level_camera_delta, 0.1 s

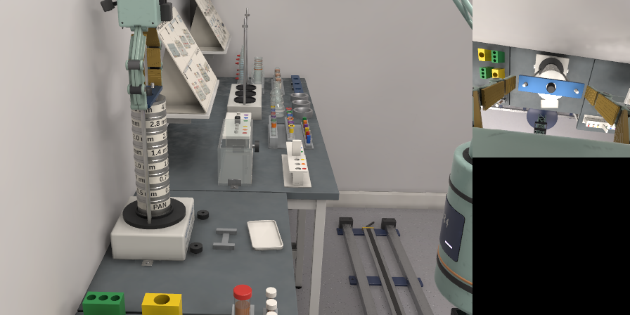R -197 339 1203, 0 100 0, 5 0 100, 176. Camera 703, 0 37 93, 100 0 0

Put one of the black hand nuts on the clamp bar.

R500495500
